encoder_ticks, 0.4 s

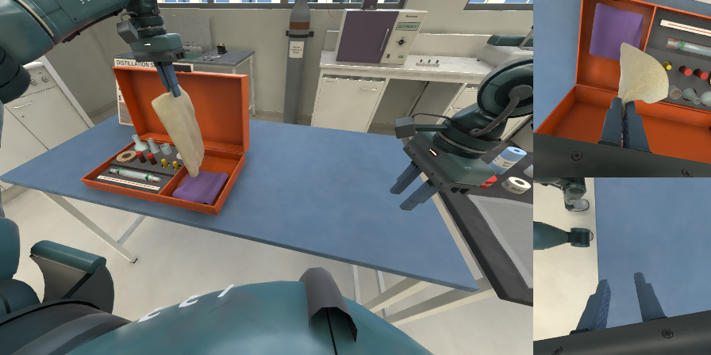R joints 104 53 -92 113 -73 89 137, 405 -189 178, -3 14 -99, 97 23 0, 31. L joints 118 44 -106 55 -73 105 10, 547 387 285, 0 -6 -100, 2 100 -6, 4. Torso joints 377. Base. Head 14 44. Camera 109 20 459, 70 17 -69, 24 -97 0
3233,2655,1004,3334,1217,3066,3606,31,3395,2547,843,2673,1223,3240,2159,4,377,0,0,2048,2208,2548

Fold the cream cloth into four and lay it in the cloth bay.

3233,2655,1004,3334,1217,3066,3606,31,3395,2547,843,2674,1222,3239,2160,6,377,0,0,2048,2207,2549
